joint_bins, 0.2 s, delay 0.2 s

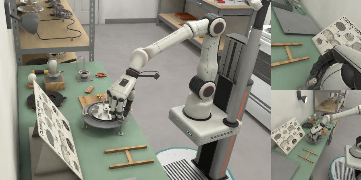R joints 5 -4 120 26 41 -68, 580 47 110, 4 2 -100, 89 45 4, 29, tips 21 41 176, 34 92 178, 9 92 178, -14 58 90, -31 56 83. Torso joints 385. Base. Camera 1146 1112 919, -44 -76 -48, -88 47 8

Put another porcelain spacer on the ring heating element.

131 123 121 117 141 132 55 128 128 128 128 128 128 128 128 128 128 128 129 128 128 128 128 128 128 128
